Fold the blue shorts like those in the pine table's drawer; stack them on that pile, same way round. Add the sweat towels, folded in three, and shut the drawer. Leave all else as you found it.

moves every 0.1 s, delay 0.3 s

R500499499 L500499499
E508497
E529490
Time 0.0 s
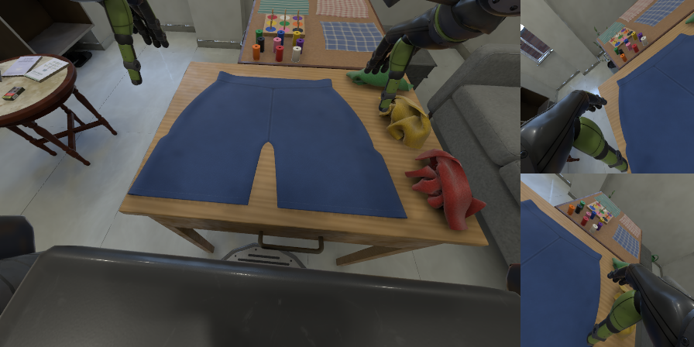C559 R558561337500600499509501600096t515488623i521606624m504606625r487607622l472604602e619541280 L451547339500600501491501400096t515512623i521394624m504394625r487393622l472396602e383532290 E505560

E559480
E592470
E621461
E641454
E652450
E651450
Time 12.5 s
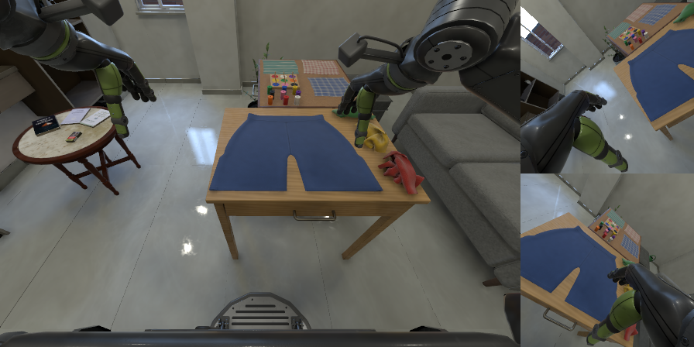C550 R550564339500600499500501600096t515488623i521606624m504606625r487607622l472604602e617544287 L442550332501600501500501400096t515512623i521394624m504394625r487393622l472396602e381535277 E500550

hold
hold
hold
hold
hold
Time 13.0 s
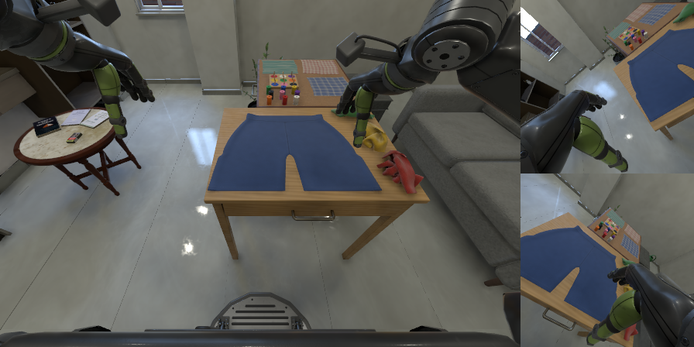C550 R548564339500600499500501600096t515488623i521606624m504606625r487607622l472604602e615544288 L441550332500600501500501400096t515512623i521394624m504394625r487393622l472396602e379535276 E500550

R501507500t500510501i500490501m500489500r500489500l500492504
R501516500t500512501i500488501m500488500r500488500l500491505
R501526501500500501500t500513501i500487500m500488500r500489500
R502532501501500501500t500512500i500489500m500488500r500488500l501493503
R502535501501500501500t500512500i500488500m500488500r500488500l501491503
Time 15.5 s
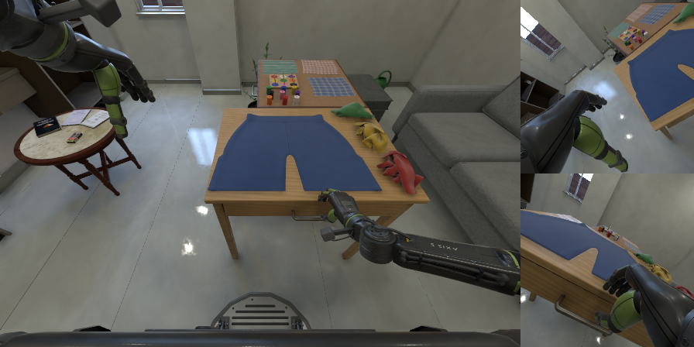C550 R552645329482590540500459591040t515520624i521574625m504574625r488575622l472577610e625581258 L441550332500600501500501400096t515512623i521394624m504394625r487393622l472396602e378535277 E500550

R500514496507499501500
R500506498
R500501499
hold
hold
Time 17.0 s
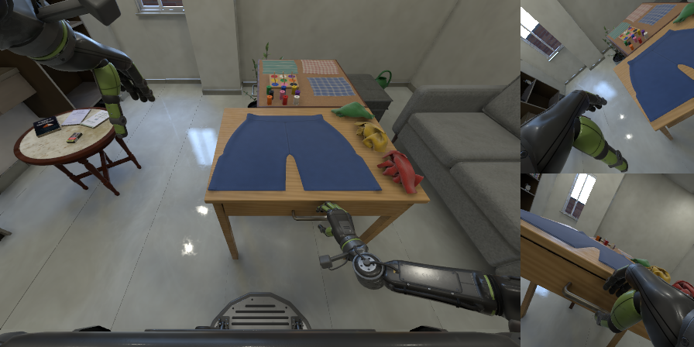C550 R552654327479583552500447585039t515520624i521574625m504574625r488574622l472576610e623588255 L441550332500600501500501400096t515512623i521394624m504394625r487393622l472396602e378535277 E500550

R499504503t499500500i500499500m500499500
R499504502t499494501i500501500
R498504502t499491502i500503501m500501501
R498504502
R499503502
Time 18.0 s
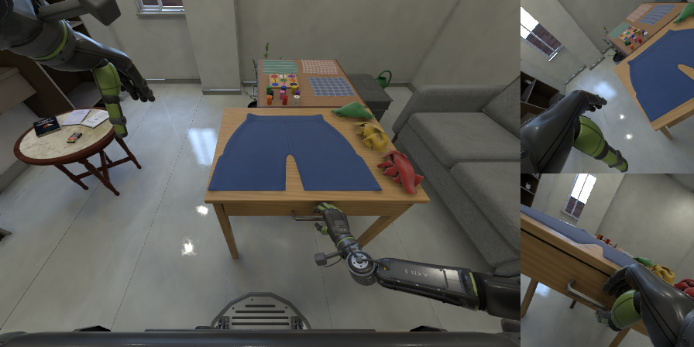C550 R550659330479583552500447585033t515523624i521570625m504571625r488571622l472574610e620592257 L441550332500600501500501400096t515512623i521394624m504394625r487393622l472396602e378535277 E500550

R499504502
R499503502
R498504503
R498504504
R500499500
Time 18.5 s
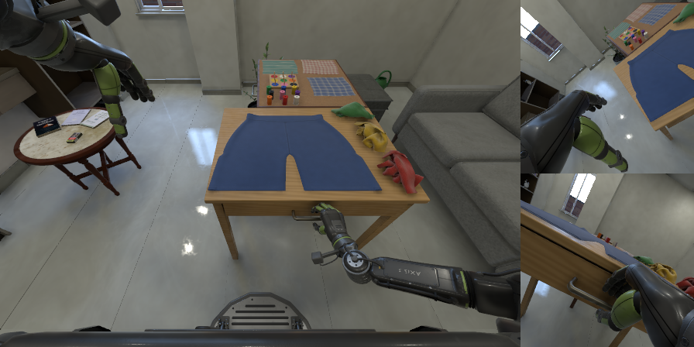C550 R550662331479583552500447585033t515523624i521570625m504570625r488571622l472574610e618594258 L441550332500600501500501400096t515512623i521394624m504394625r487393622l472396602e378535277 E500550

hold
hold
hold
hold
hold
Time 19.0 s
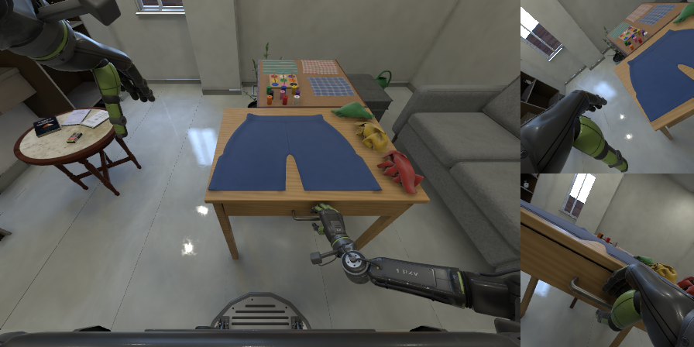C550 R549662331479583552501447585033t515523624i521570625m504570625r488571622l472574610e618595258 L441550332500600501500501400096t515512623i521394624m504394625r487393622l472396602e378535277 E500550

R500499501
R500499501501500500500
R500500501502499500500
R500501500504499500500m500502500
R500502499506500500500
R499503499507500500500
R499504499508500500500
R499504500507500500500
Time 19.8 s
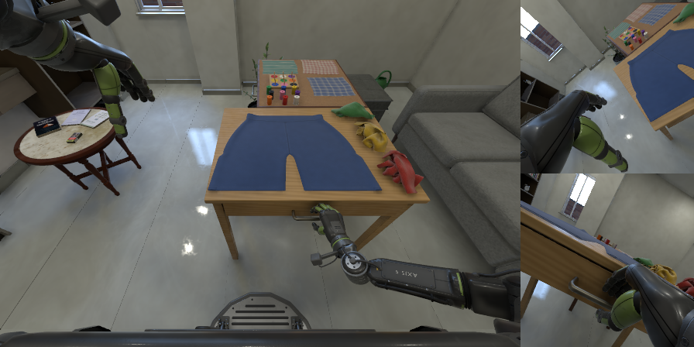C550 R549663331479580556500443582033t515523624i521570625m504570625r488571622l472574610e617596258 L441550332500600501500501400096t515512623i521394624m504394625r487393622l472396602e378535277 E500550

R498504502506500500500
R499503503505500500500
R499503503503500500500
R499503503502500500500m500501501
hold
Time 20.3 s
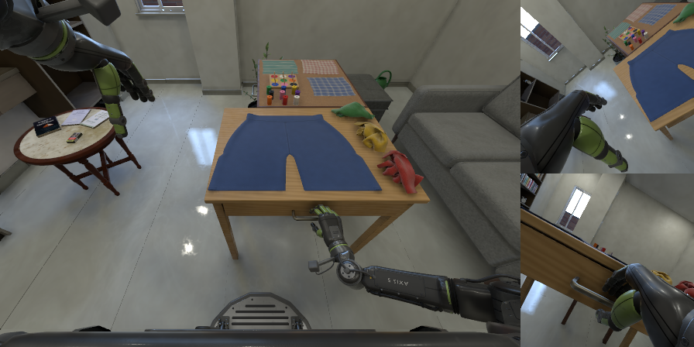C550 R549665332479572566500433574033t515523624i521570625m504570625r488571622l472574610e614601257 L441550332500600501500501400096t515512623i521394624m504394625r487393622l472396602e378535277 E500550

hold
Rt500501500i500498500m499501501r500498500
Rt500505500i500495500m500496501r500495500l500496500
R500501502i500495500m500496500r500495500
Rt500505500i500494500m500495500r500495500l500496500
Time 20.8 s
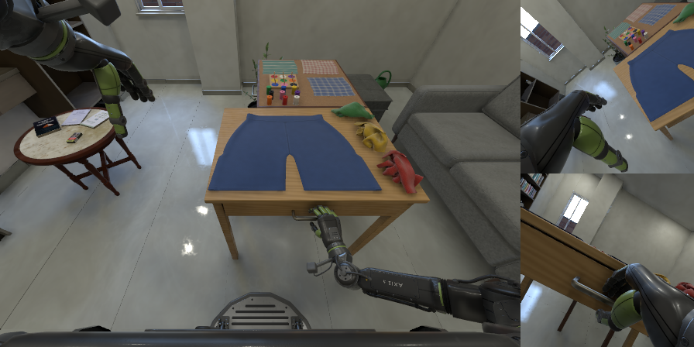C550 R548665333479570568500430572031t515523624i521569626m504568625r488570622l472574610e613602257 L441550332500600501500501400096t515512623i521394624m504394625r487393622l472396602e378535277 E500550

Rt500504500i500494500m500495500r500495500l500494500
Rt500504500i500494500m500495500r500495500
Rt500504500i500494500m500495500r500494500l500494499
Rt500504500i500494500m500495500r500494500l500493499
Rt500504500i500494500m500495500r500494500
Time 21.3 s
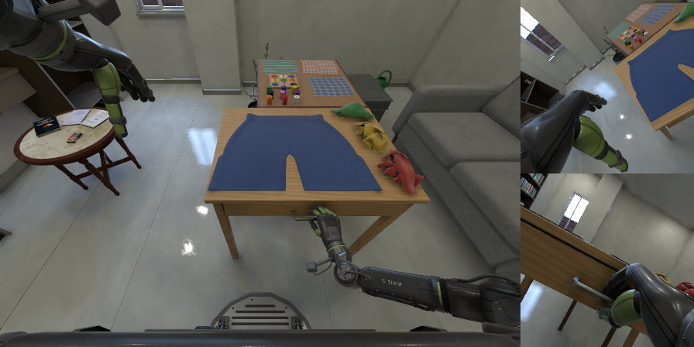C550 R548666333479571568500431572016t515530624i521561626m504560625r488562622l472566610e612602257 L441550332500600501500501400096t515512623i521394624m504394625r487393622l472396602e378535277 E500550

Rt500505500i500494500m500495500r500494500l501495500
Rt500505500i500495500m500495500r500494500l501496500
Rt500505500m500496500l500496500
Rt501506498i500494498m500499499r500494500l500491500
Rt502520492i499487494m500496497
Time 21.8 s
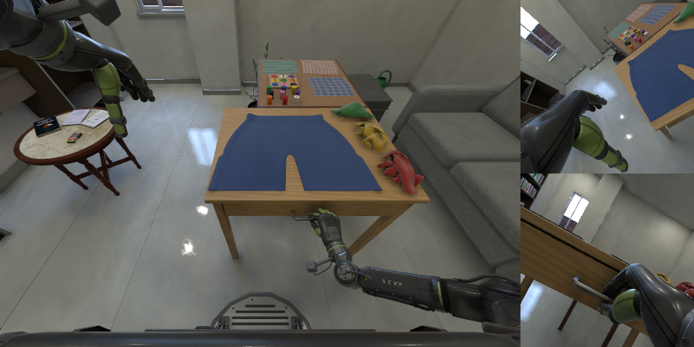C550 R548666333479571568500431572002t515536625i521553626m504553626r488553622l473557609e612602257 L441550332500600501500501400096t515512623i521394624m504394625r487393622l472396602e378535277 E500550

R500500496t504532484i498480491m501493496l501498499
R499500491t505535482i497480490m501493496l502497499
R500499486t505535482i497479490m500494498
R500498483i498479490m500496498l501497499
R499498482l501496499
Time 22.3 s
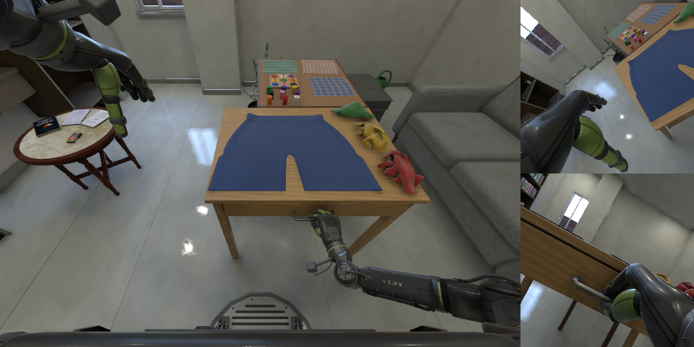C550 R548666332479571568500431572000t515539623i521550626m505546622r488547622l472553610e613602257 L441550332500600501500501400096t515512623i521394624m504394625r487393622l472396602e378535276 E500550

R499498482
R500498483
R500498483
R500498482
R500498482
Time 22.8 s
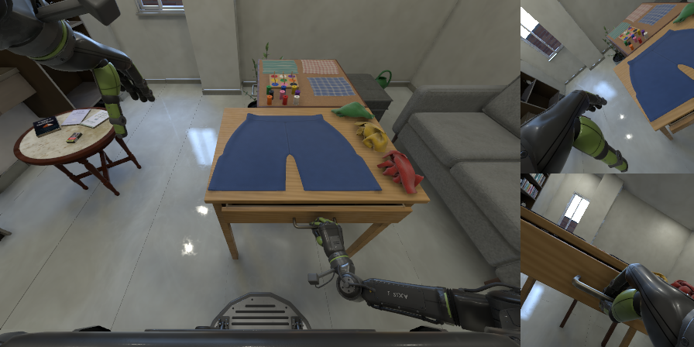C550 R548666324479571568500431572000t515540623i521551626m505546622r488547622l471553610e614602253 L441550332500600501500501400096t515512623i521394624m504394625r487393622l472396602e378535276 E500550

R500498482
R500498482
R500498482
R500498482
R500498483
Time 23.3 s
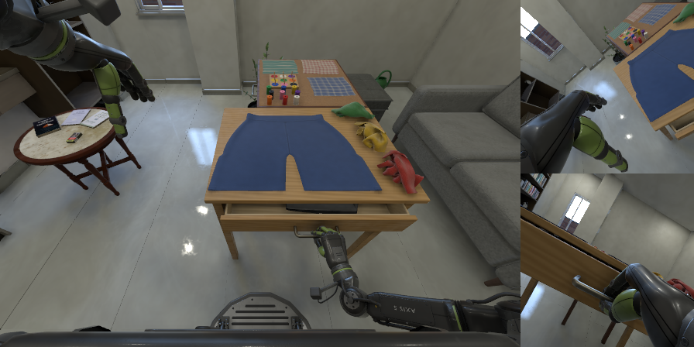C550 R548666316479571568500431572000t515540623i521551626m505546622r488547622l471553610e615601249 L441550332500600501500501400096t515512623i521394624m504394625r487393622l472396602e378535276 E500550

R500499483
R500499483
R500499482
R500499482
R500499482
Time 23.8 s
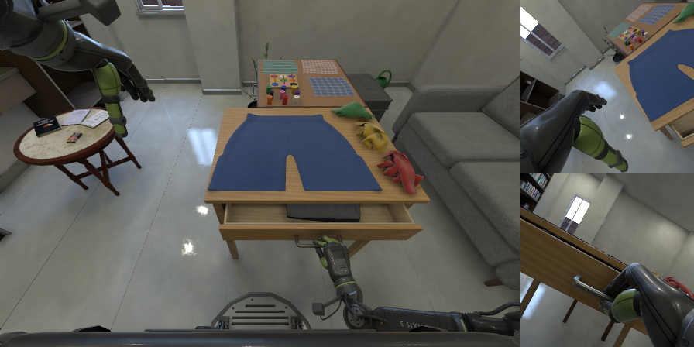C550 R548666307479571568500431572000t515540623i521551626m505546622r488547622l471553610e616601246 L441550332500600501500501400096t515512623i521394624m504394625r487393622l472396602e378535277 E500550

R500499482
R500499483
R500499483
R500499483
R500499483
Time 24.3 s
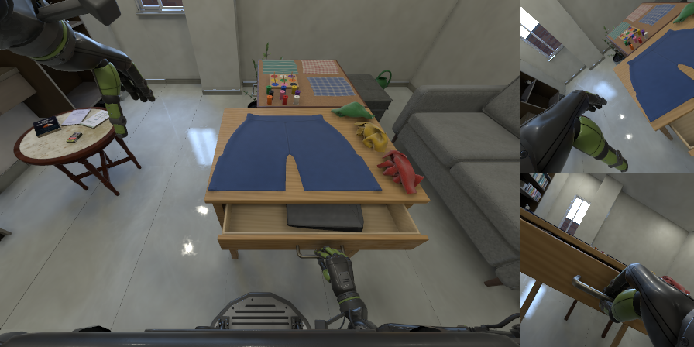C550 R548666299479571568500431572000t515540623i521551626m505546622r488547622l471553610e617601242 L441550332500600501500501400096t515512623i521394624m504394625r487393622l472396602e378535277 E500550

R500499482
R500499482
R500499482
R500499483
R500499483
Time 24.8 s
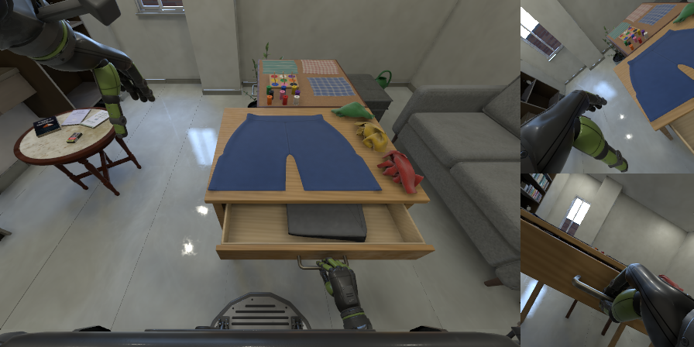C550 R548666290479571568500431572000t515540623i521551626m505546622r488547622l471553610e617601238 L441550332500600501500501400096t515512623i521394624m504394625r487393622l472396602e378535277 E500550

R500500483
R500500483500501499500
R500500483
R500500483500500500500
R500500485
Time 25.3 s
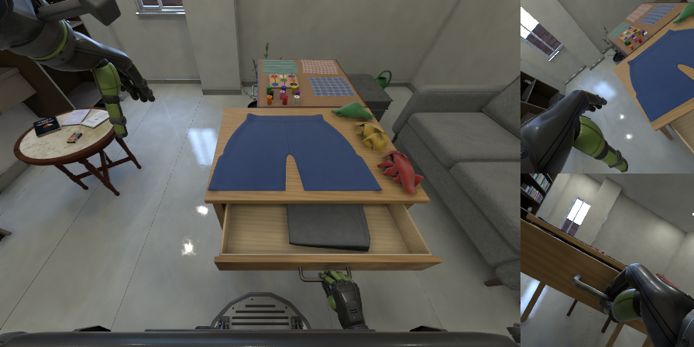C550 R548666282480571568499431572000t515540623i521551626m505546622r488547622l471553610e617601235 L441550332500600501500501400096t515512623i521394624m504394625r487393622l472396602e378535277 E500550

R500500487
R500500490
R500500492
hold
R500500498
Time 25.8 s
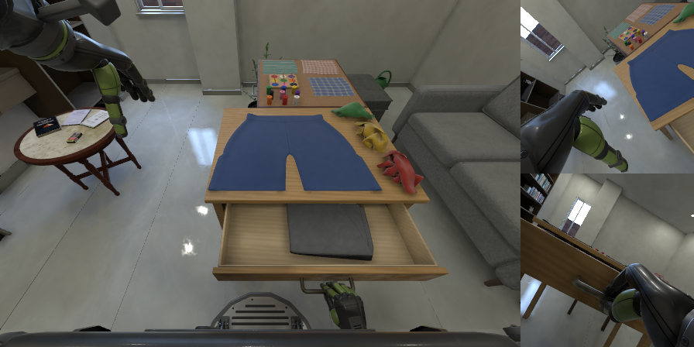C550 R548666275479571568499431572000t515540623i521551626m505546622r488547622l471553610e617601232 L441550332500600501500501400096t515512623i521394624m504394625r487393622l472396602e378535277 E500550

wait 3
B499500500
B497500500
B495500500
B493500500
B492500500
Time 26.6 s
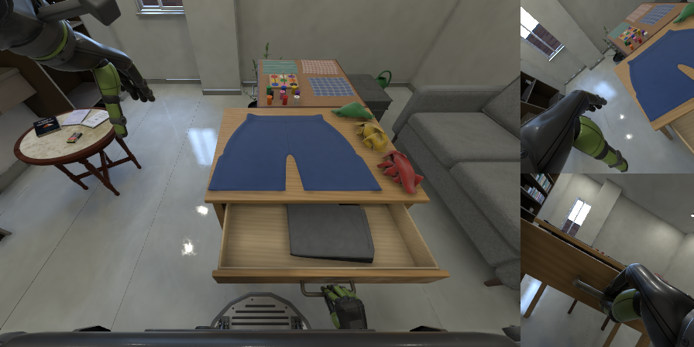C550 R548666274479571568499431572000t515540623i521551626m505546622r488547622l471553610e617601232 L441550332500600501500501400096t515512623i521394624m504394625r487393622l472396602e378535276 E500550

B492500500
B491500500
B490500500
B490500500
B490500500
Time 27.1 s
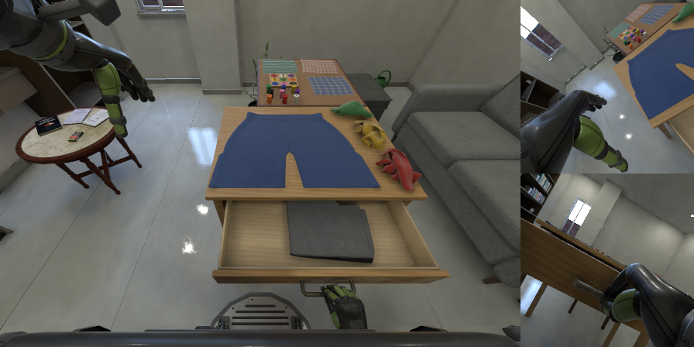C550 R548666274479571568499431572000t515540623i521551626m505546622r488547622l471553610e617601232 L441550332500600501500501400096t515512623i521394624m504394625r487393622l472396602e378535276 E500550

B490500500
B490500499
B491500499
B492500500
B493500500
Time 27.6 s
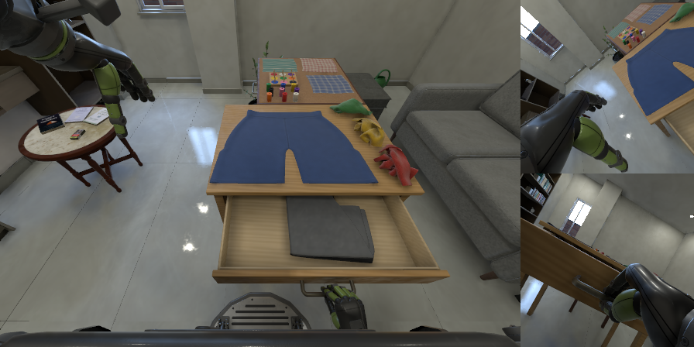C550 R548666274479571568499431572000t515540623i521551626m505546622r488547622l471553610e617601232 L441550332500600501500501400096t515512623i521394624m504394625r487393622l472396602e378535277 E500550

B494500500
B496500500
B498500500
hold
B498500500
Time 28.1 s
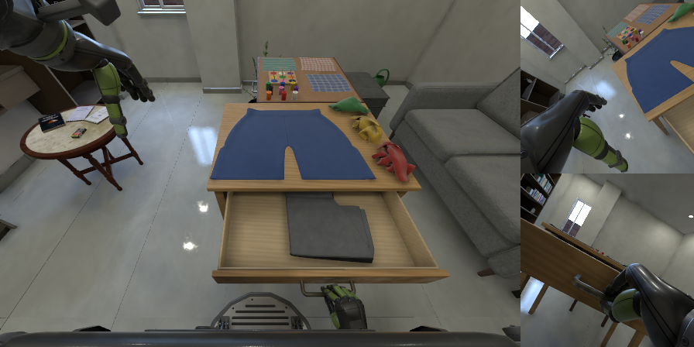C550 R548666274479571568499431572000t515540623i521551626m505546622r488547622l471553610e617601232 L441550332500600501500501400096t515512623i521394624m504394625r487393622l472396602e378535277 E500550

B495500500
B492500500
B492500500
B493500500
R500499499500500500500i498477489l503494498 B500500500
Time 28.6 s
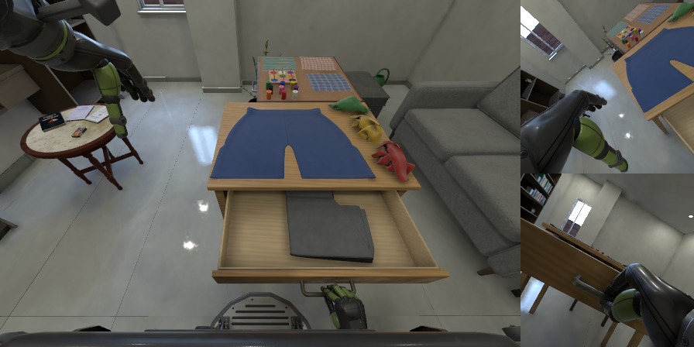C550 R548666274479571568499431572000t515540623i521551626m505546622r488547622l471553610e617601232 L441550332500600500500500400096t515512623i521394624m504394625r487393622l472396602e378535276 E500550

R500499497
hold
Ri498478490l501495498
hold
hold
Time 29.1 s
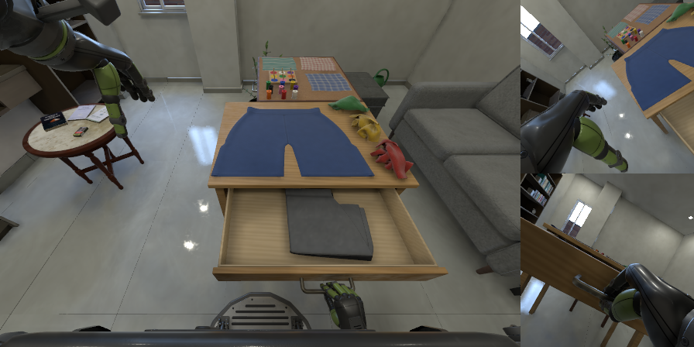C550 R548666275479570568499430572000t515541623i521551626m505546623r488547622l471553610e617601232 L441550332500600501500501400096t515512623i521394624m504394625r487393622l472396602e378535276 E500550

hold
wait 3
R500499500500500500500
hold
hold
hold
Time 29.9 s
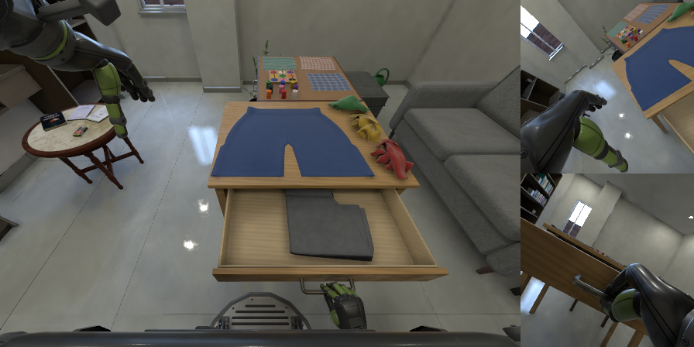C550 R548666275479570568499430572000t515541623i521552626m505546622r488547622l471553610e617601233 L441550332500600501500501400096t515512623i521394624m504394625r487393622l472396602e378535277 E500550

hold
L501500500
L505505500500501500500
L510512500500503500500
L517521501500505499500
L522526502501507499500
L524528502501508499500
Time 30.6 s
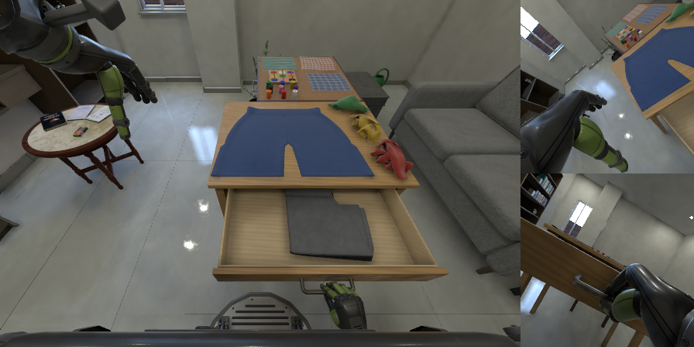C550 R548666275479570568498430572000t515540623i521552626m505546622r488547622l471552610e617601233 L443552332500600501498501400096t515512623i521394624m504394625r487393622l472396602e379536278 E500550

L524528501501507499500
L523529500500507498500
Rl502497499 L523528500500508498500
L523528500501508498500
L523528500501508498500e506509509
